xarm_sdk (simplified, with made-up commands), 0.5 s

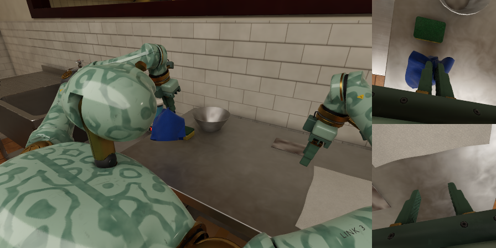R 576 -293 1022, -1 21 -98, -100 -1 1, 50. L 556 182 1072, 33 -3 -94, -3 -100 2, 8. Camera -32 -298 1384, 73 51 -45, 57 -82 -1
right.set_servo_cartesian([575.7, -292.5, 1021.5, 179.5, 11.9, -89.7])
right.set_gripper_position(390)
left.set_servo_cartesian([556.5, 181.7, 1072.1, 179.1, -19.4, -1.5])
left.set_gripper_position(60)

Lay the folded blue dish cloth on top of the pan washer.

right.set_servo_cartesian([575.7, -292.4, 1021.6, 179.5, 11.8, -89.7])
left.set_servo_cartesian([534.1, 302.8, 1066.0, 179.3, -19.7, 0.2])
left.set_gripper_position(47)
